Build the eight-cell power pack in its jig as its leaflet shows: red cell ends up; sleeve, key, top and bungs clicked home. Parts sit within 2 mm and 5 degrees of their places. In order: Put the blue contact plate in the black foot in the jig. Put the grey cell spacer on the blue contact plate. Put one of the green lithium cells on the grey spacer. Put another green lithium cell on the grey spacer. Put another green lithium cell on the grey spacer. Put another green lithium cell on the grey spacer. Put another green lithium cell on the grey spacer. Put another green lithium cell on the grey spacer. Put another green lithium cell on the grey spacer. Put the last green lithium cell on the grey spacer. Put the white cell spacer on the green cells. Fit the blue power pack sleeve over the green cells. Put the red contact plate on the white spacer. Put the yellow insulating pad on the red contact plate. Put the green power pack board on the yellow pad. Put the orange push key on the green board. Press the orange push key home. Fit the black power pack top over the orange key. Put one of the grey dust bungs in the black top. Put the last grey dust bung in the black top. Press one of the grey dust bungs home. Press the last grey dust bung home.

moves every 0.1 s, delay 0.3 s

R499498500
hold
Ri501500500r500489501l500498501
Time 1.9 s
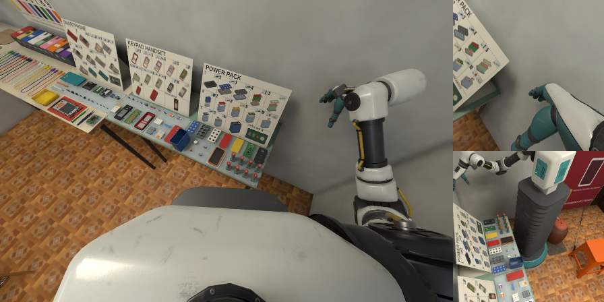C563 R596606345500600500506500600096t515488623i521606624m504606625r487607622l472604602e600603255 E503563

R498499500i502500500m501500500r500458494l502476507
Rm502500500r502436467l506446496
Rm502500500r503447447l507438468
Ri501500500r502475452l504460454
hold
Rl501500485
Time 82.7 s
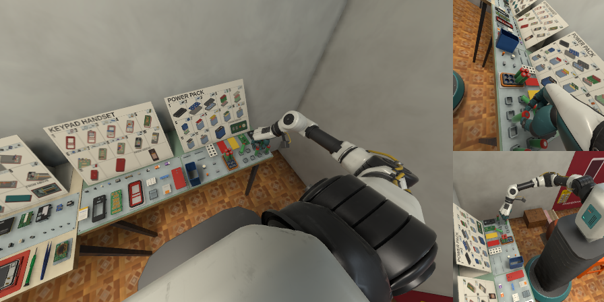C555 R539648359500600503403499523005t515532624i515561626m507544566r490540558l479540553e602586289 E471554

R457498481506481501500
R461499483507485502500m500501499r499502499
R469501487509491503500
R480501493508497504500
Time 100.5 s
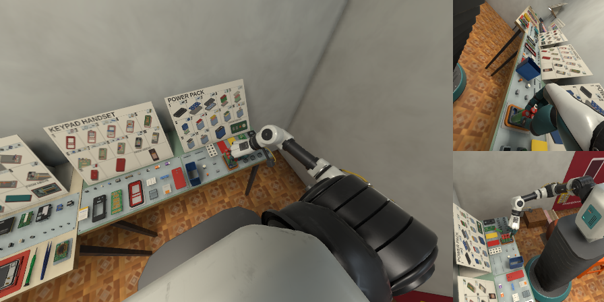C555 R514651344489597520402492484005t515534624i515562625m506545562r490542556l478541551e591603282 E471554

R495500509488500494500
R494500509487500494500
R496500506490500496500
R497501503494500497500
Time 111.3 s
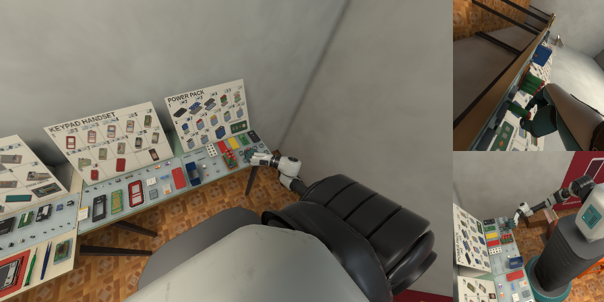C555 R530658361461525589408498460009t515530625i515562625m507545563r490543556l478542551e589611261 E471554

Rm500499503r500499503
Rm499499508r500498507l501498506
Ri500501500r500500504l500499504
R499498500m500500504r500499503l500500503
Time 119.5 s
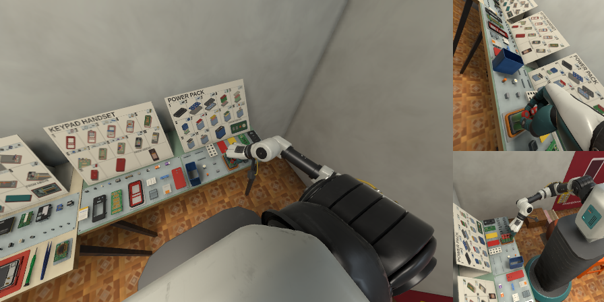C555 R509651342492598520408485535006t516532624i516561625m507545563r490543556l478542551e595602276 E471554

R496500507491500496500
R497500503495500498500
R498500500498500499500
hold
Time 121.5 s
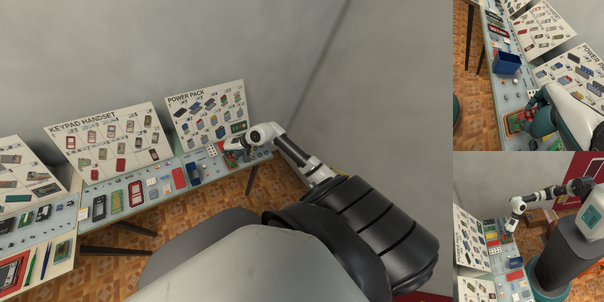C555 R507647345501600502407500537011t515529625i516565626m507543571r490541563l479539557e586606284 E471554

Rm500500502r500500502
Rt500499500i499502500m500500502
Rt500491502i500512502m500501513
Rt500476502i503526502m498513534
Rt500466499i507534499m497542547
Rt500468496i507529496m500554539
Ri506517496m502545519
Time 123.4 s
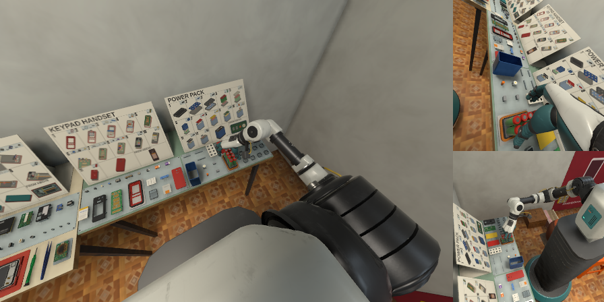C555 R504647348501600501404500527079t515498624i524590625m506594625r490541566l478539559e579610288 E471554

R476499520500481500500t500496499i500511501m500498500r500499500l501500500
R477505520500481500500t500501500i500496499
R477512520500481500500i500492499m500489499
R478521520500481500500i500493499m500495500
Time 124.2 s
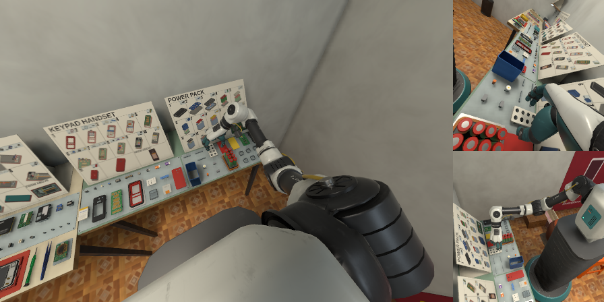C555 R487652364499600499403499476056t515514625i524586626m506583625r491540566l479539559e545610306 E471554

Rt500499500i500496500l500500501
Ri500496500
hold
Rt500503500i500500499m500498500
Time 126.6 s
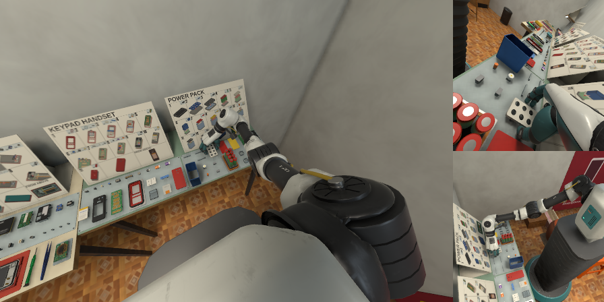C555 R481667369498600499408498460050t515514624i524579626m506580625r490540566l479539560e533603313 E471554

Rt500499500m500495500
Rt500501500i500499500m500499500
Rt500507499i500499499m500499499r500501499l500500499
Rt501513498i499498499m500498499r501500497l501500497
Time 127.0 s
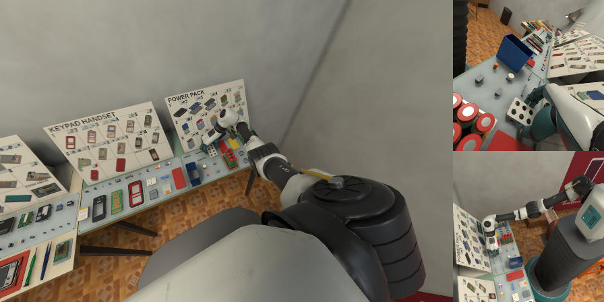C555 R481667369498600499408498460040t515518625i524573626m506574626r490540566l479539560e533603313 E471554

R500497498t501514498i499495499m500496499
R500496498i499493499m500494498r500500497
R500493499m500493498r500500497l501500497
R500489499
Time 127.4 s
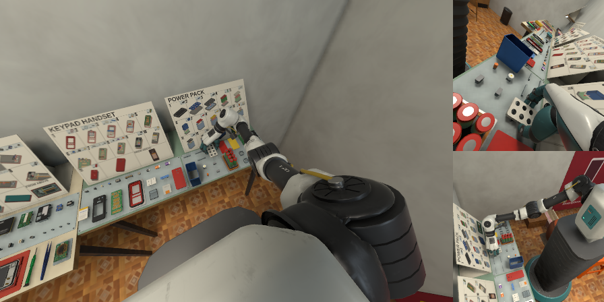C555 R481667369498600499408498460039t515520624i524574625m506574625r490540564l479539558e533603313 E471554

R502484497r500500497
R507479494499499501500m500494499r500500497l500500498
R514471490
R520462487499500503500
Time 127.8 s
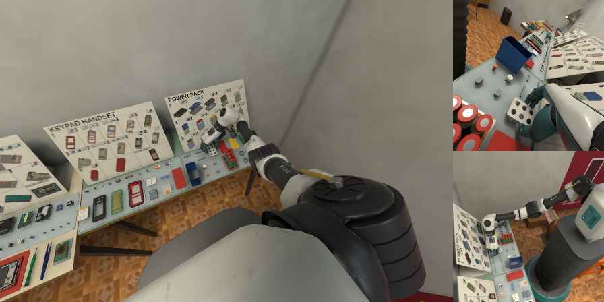C555 R481664369498600499408498460039t515520625i524573625m506573625r491540561l479539555e534604313 E471554

R527462482498500504500r500501498l500501498
R535470477497500505500
R540481474497500505500
R542490473497500506500r499501499l500501499
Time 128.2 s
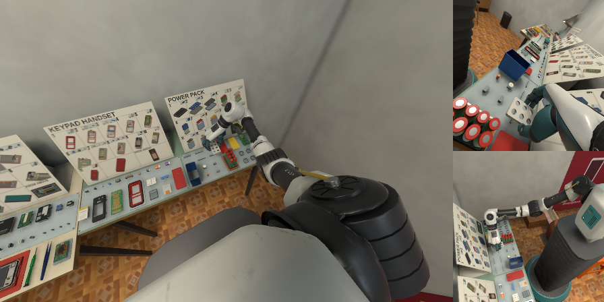C555 R487653365495600499409495460039t515520625i524573625m506573625r491540559l479539553e541607310 E471554

R537496476497500505500
R527502483498500504500
R515503490r500502499l500501500
hold
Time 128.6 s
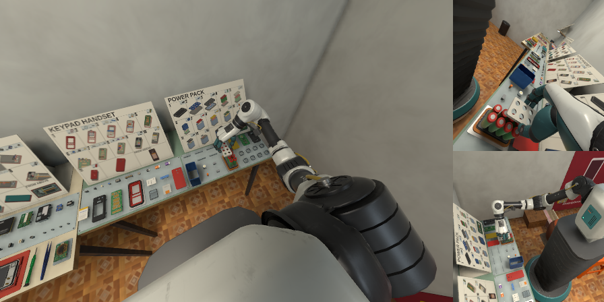C555 R502646356488599495409487460039t515520625i524573625m506573625r490541557l479541551e558609304 E471554

R500500498
hold
hold
R500502499
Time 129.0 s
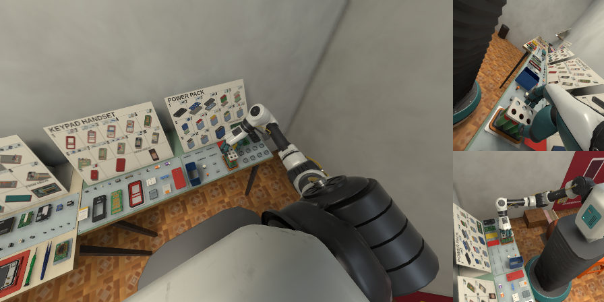C555 R507647353486599494410484460039t515520625i524573625m506573625r490543556l478542551e566609299 E471554

R500505500
R500505500
R499503500501500501500
R499501499
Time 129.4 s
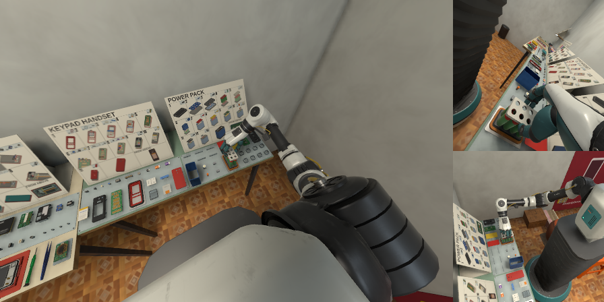C555 R507648352486599494410485460039t515520625i524573625m506573625r490543556l478542551e566609299 E471554

R499501498
hold
R500500499500500499500
R499501499501500498500
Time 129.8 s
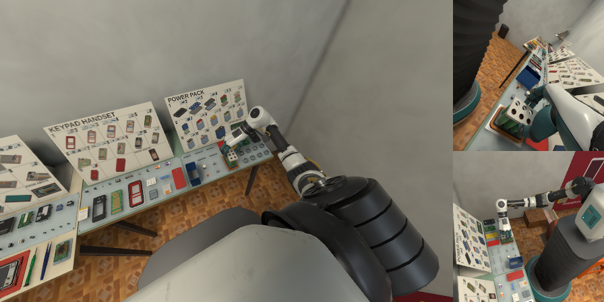C555 R507650353485599495410484460039t515520625i524573625m506573625r490543556l478542551e566610299 E471554

R499501499502500496500
R498500498502500495500
R498499498503500493500
R497499499503500493500
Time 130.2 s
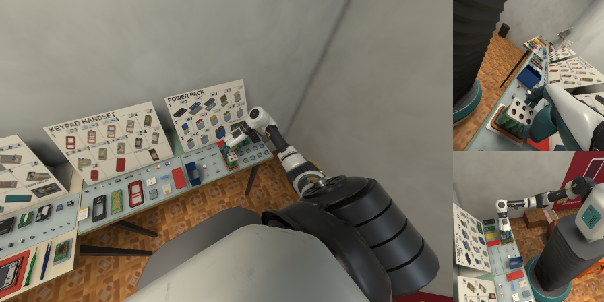C555 R507651353486599495409486460039t515520625i524573625m506573625r490543556l478542551e566610299 E471554

R498500499503500493500
R498501499
R499501498
hold
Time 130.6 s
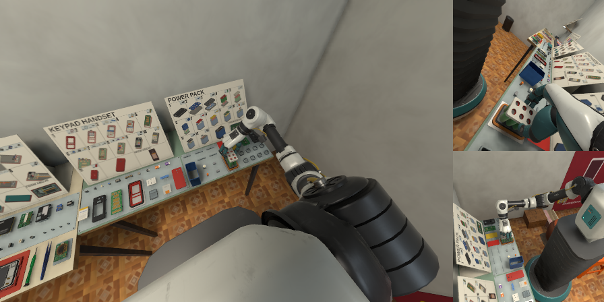C555 R507651353495600499409495460039t515520625i524573625m506573625r490543556l478542551e565611299 E471554

hold
hold
Rt500509499i500495500m500496499
Rt500503500i500498500m500498500
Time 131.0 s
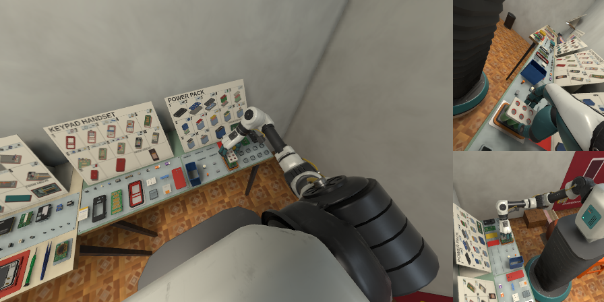C555 R507652352498600500408498460039t515520625i524573625m506573625r490543556l478542551e564611298 E471554

Rt500499500i500501500m500501500
Rt500497500i500504500m500503500
R499497499t500495500i500506500m500505500
R499494499t500492500i500508500m500508500r500500503l501498502
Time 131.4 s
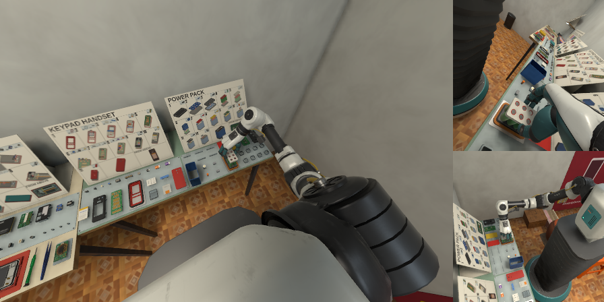C555 R507652352498600500408498460040t515518625i524573626m506573626r490543556l478542551e564611298 E471554

R499489499t500495500r500499504l501497503
R498486499i500503500m500504500r500498507l500498505
R491488495501500500500r500499504
R481491489501501500500r500501504l500500502
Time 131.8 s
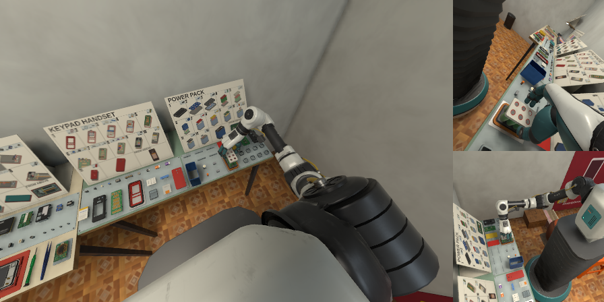C555 R507651352498600500408498460053t515512625i524580626m506580626r490543557l479541552e564611298 E471554

R467495482501501501500r500500502l501500502
R457496477501501502500r500500502
R451497474501502503500l500500502
R450497473502502503500r500499501l500500502
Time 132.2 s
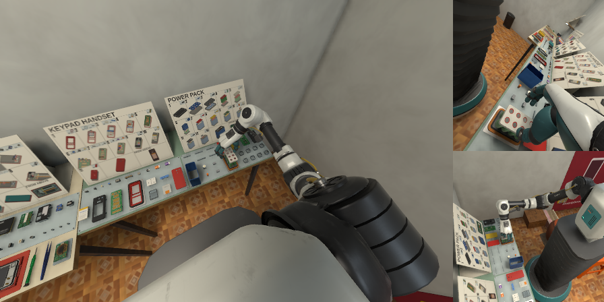C555 R502647350497600501408498460056t515511625i524582626m506582626r490542563l478539556e563611298 E471554

R450497473502502503500r500499501
R450497473
R451497474501501503500r500500501
R455497476501501503500
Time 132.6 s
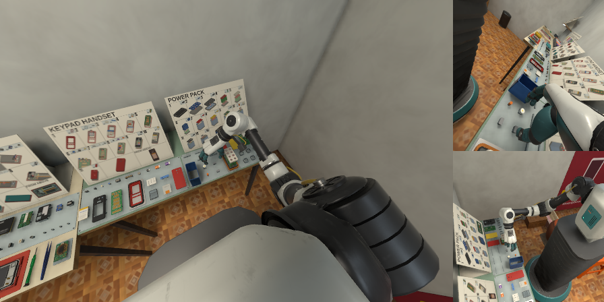C555 R484647341494600503407496462056t515511625i524582626m506582626r490541565l479539559e553618293 E471554

R466500482501501502500
R478503488501501501500
R489503493
hold
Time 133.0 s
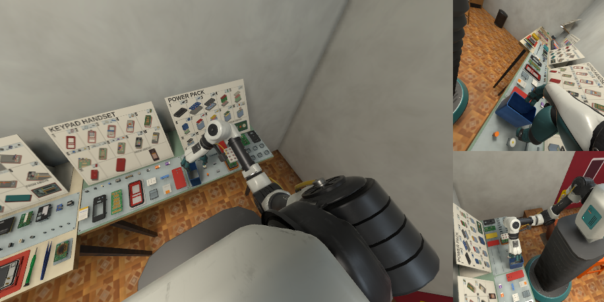C555 R466646332491599504407493464056t515511625i524582626m506582626r490541566l479539559e539623285 E471554

hold
hold
R499501499
R499504499
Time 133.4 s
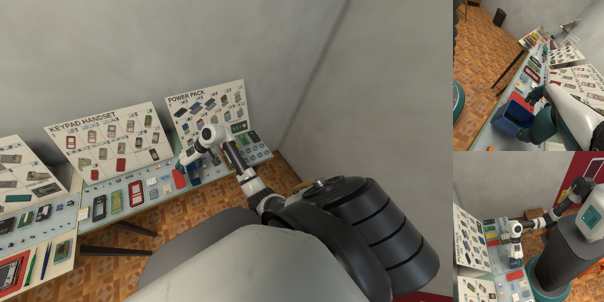C555 R462647330491599505407493464056t515511625i524582626m506582626r490541566l479539559e534624282 E471554

R500509499
R500513500
R500514500
R499513499
R499510498
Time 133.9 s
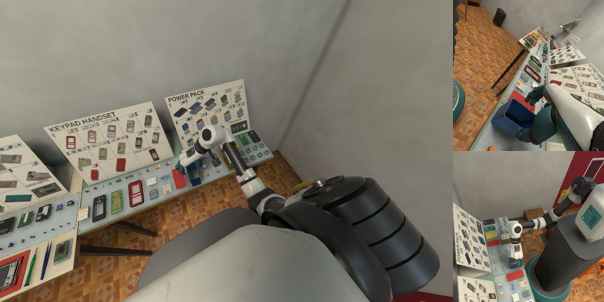C555 R462649330491599505407493464056t515511625i524582626m506582626r490541566l479539559e534624281 E471554

R499506499
R500502499
hold
hold
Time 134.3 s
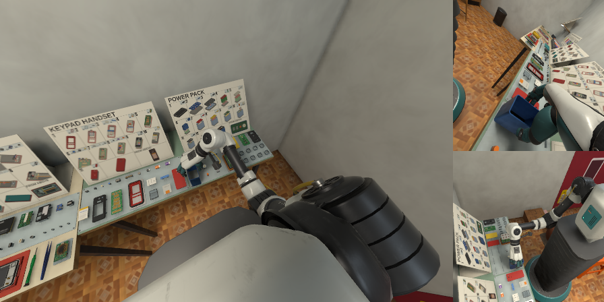C555 R462655330491599505407493464056t515511625i524582626m506582626r490541566l479539559e534624280 E471554

Rt500504500i500495500m500494500
hold
Rt500504500i500495500
Rt500504500i500494500m500494500
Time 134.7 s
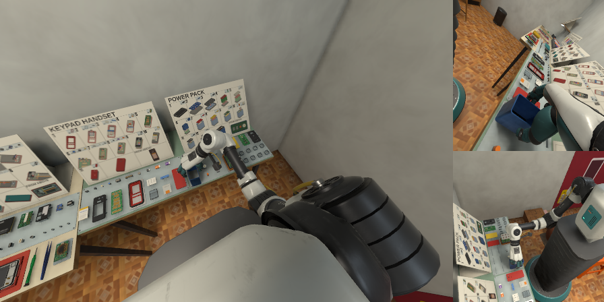C555 R462656330490599505407493464056t515511625i524582626m506582626r490541566l479539559e534625280 E471554

Rt500504500i500494500m500494500
Rt500500499i500499499m500499499
Rt500507499i499498499m500498499r500500499
Rt501513498i499496499m500496498r500500497l500500498
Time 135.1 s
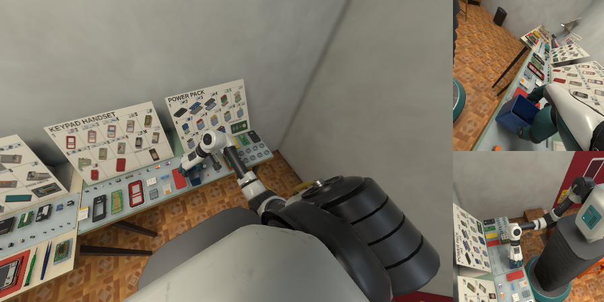C555 R462656330490599505407493464046t515515625i524576626m506576626r490541566l479539559e534625280 E471554

Rt501516498i499493499m500494498l501500497
Rm500493498r500500497
R499498499t501515498i500492499m499492498r500500497l501501497
R499496499
R499493499r500500497l500500498
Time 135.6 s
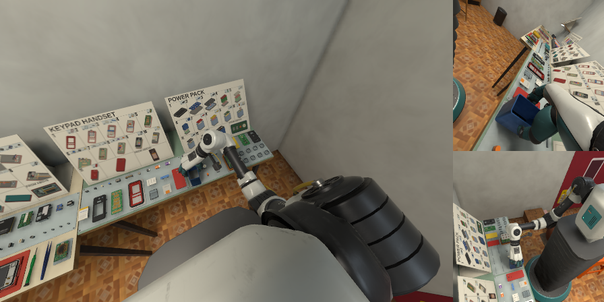C555 R462656330491599505407493464044t515516624i523575625m507575625r490541564l479539558e534625280 E471554

R499489499r500500497l500500498
R505486502
R515485506500500501500r500501497l500501498
R528483513500499502500
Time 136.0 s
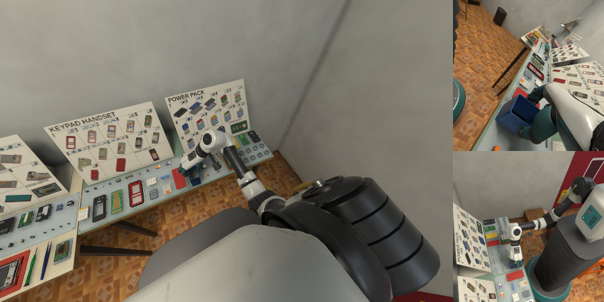C555 R462655330490599505407493464043t515516624i524574625m506574625r490541561l479540555e534624280 E471554

R539479518500499503500
R547476522500498503500r499501499l500501499
R549474522500498502500
R549474522500498502500
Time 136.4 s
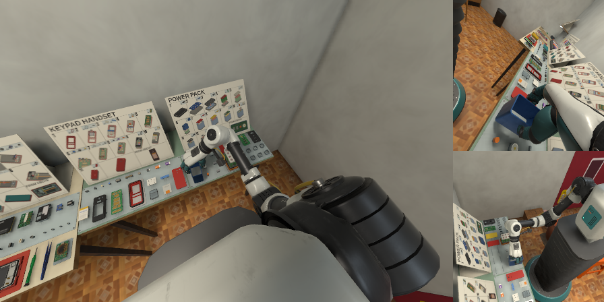C555 R467650332489599505407492464043t515516624i524574625m506574625r491541557l479540552e540623283 E471554

R549474523500498502500
R549478523500498503500
R549482523
R543490519500499502500
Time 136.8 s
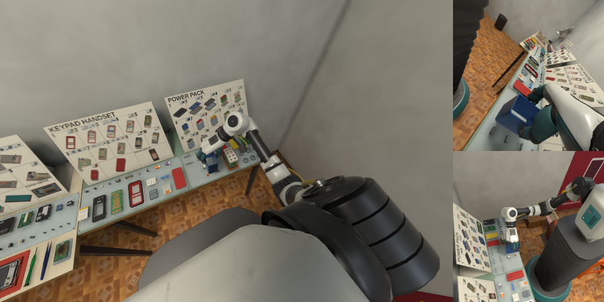C555 R485641341485599505408488462043t515516624i524574625m506574625r490542557l478541551e557617292 E471554

R532496515
R518501508501499501500
R508500503
hold
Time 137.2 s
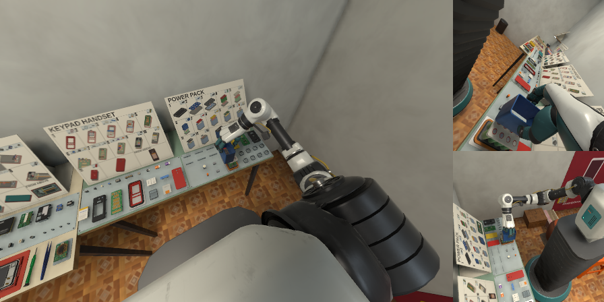C555 R504634350482598504410485460043t515516624i524574625m506574625r490542557l478541551e573607298 E471554

hold
hold
R499502499499500499500
R498505499499499498500
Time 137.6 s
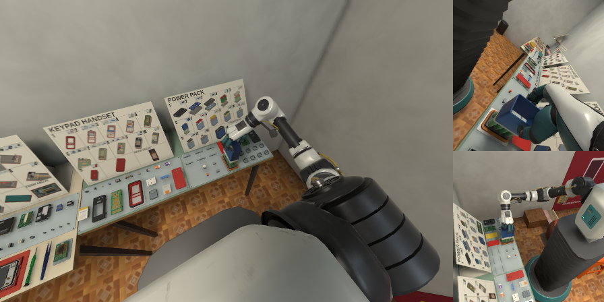C555 R509635352480598505410484459043t515516624i524574625m506574625r490542557l478541551e576605298 E471554

R498505499
R498503499
R497501499t500516498m500493499r500501499
R496500500
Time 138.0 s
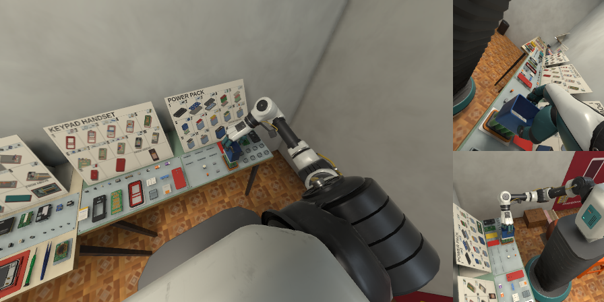C555 R509636352482598504410485458043t515516624i524574625m506574625r490542557l478541551e575606298 E471554

R495499500500500498500
R495499500500500495500
R495500500500500494500
R496501499500500494500
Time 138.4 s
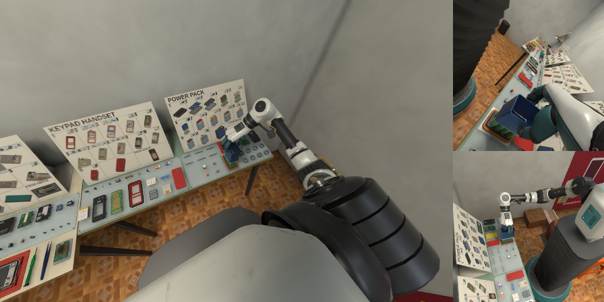C555 R508637352482598504410486458043t515516625i524574625m506575626r490543556l478541551e573607298 E471554

R497503499500500496500
R498504498500500497500
R499503498
R500500498500500499500
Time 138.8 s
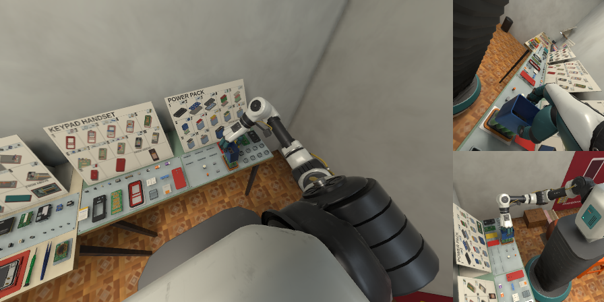C555 R507638352490599504410492458043t515516625i524574625m506575626r490543556l478541551e570607300 E471554

hold
R499498499
hold
R500503499500501501500
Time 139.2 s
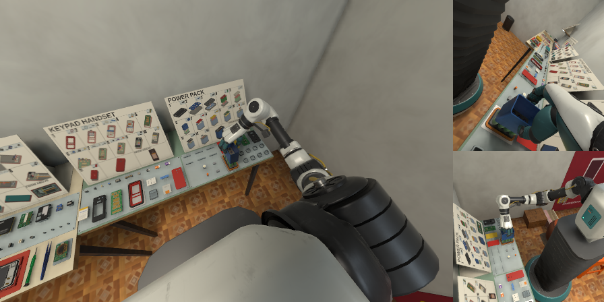C555 R507640352492600504409494458043t515516625i524574625m506575626r490543556l478541551e569608299 E471554

R502510499501502502500
R504518498501502504500
R504522498501501504500
R503521498501500503500
R500515499
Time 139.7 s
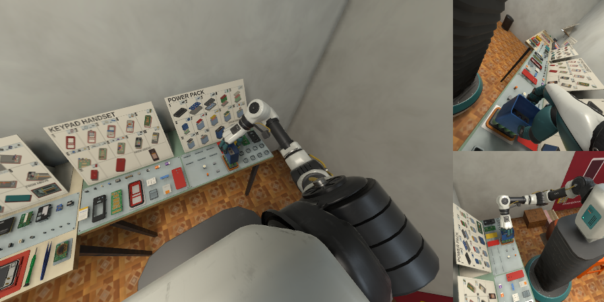C555 R507642352491600504409493459043t514516625i524574625m506575626r490543556l478541551e570608299 E471554

R499508499
R499504499
R499501499t502515498i499492499m500492498
R498500500
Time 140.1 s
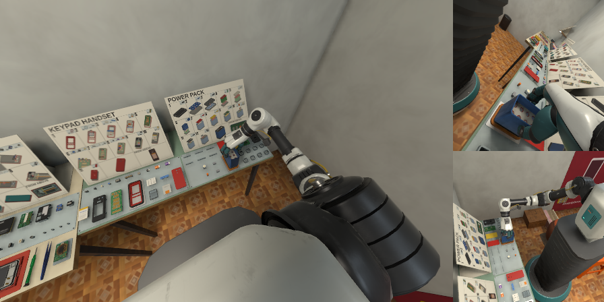C555 R508650352486599505409490460043t514516625i524574625m506575626r490543556l478541551e570610295 E471554

R497499500500500499500
R496499500500500498500
R497499499500501497500
R497499499500501496500
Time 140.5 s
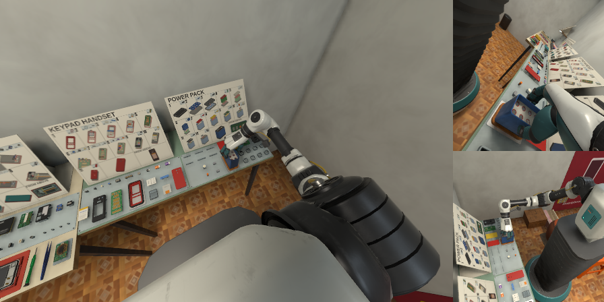C555 R507651352487599505409490460043t515516625i524574626m507575626r490543556l478541551e570611295 E471554

hold
hold
hold
R500500499500499500500t501521496i499490498m500490497
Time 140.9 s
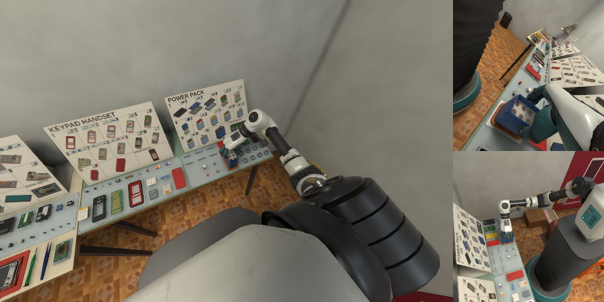C555 R507652352490599505408493461043t515516625i524574626m507574626r490543556l478541551e568611296 E471554

R499501499t503537489i498482496m499483494r500500501l500500501
R499503499t506551477i497473491m499475489
R499505499t506551477
R500508499t506552476i497471491m499473489r500500499l500500499
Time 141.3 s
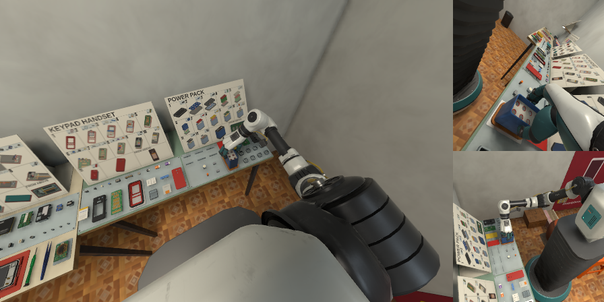C555 R506652352491599505409494460043t515516625i524574626m507574626r490543556l478541551e568611296 E471554

R500510499i497472491
R500511499
R500512499
R499508499
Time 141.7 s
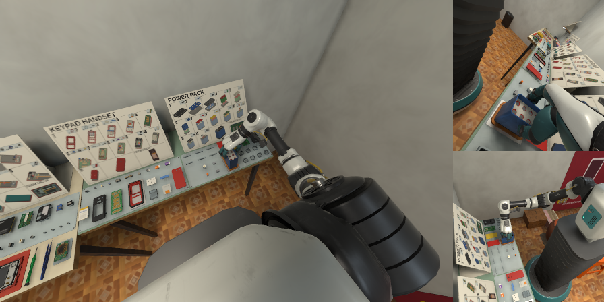C555 R506653353491599505409494460041t515517624i524573625m508574625r490543557l478542552e567611296 E471554

R499503499
R499500499
R499498499
hold
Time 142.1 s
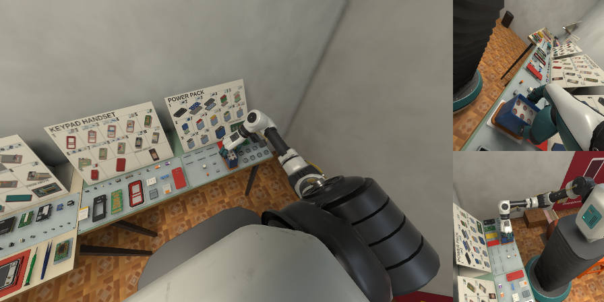C555 R506653353491599506409494460041t515517624i524573625m508573625r490542556l478542551e567611297 E471554

R500498499
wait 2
Rt502529493i499485497m498486496
Rt500499500i500499500m500499500
Rt500498500i500502500m500502500
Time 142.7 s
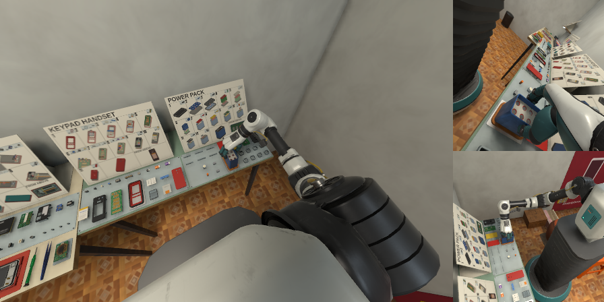C555 R507652352491599505409494460041t515517624i524573625m508573625r490542556l478542551e568611296 E471554

Rt500496500i499504500m501504500
R499497499t500491499i500510500m500510500r500499502l500500501
R499494499t500493500i500511500m499510500r500497503l501497503
R499486499t500497500i500505500m499505500r500498506l501498505
R499479499t500502501m499500500r500499504l501499503
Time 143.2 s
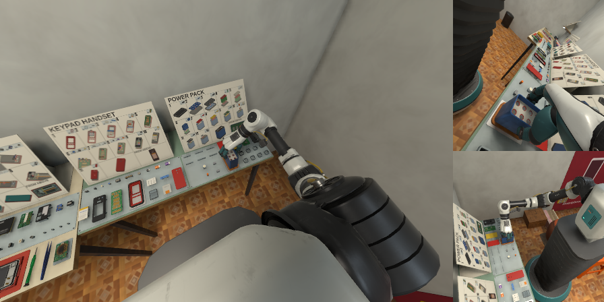C555 R507652352491599505409494460048t515513624i524576625m508577625r490542556l478542551e568611296 E471554

R499477499t500503500i500497500m499498500r500500503l501500502
R499479499t500503500r500500502l500501503
R500487499i500499500r500500502
Rr500500502l500500503
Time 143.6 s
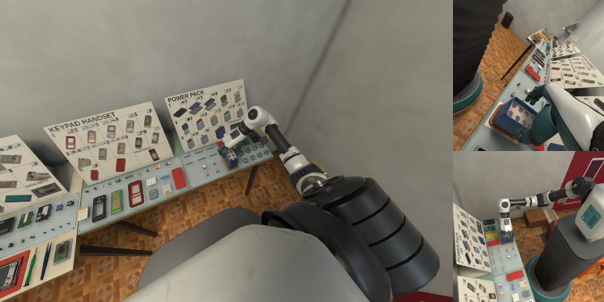C555 R506647352491599505409494460059t515509624i524584626m507583626r490540561l478539555e568610297 E471554

Rr500500502
Rr500500502
R499498499r500500502
Rl500500501
hold
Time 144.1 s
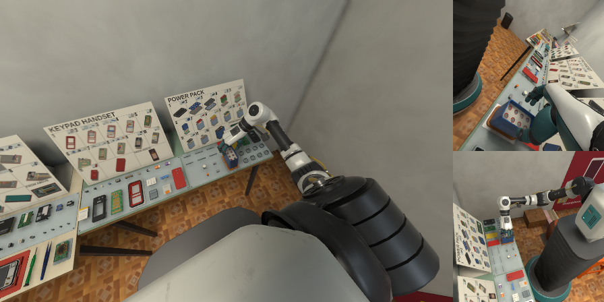C555 R507643352491599505409494460056t515511624i524582626m506583626r490540564l478540559e569609298 E471554

hold
R498498499
hold
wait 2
B500499501
